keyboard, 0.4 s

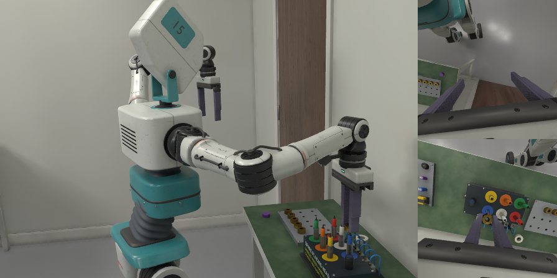R 348 494 1019, 0 100 0, -18 0 98, 26. L -12 309 1732, 0 100 0, -46 0 89, 128. Base. Camera 652, -1 23 97, 100 5 0

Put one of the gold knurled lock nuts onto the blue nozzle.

R> d1 f2 w1 x6
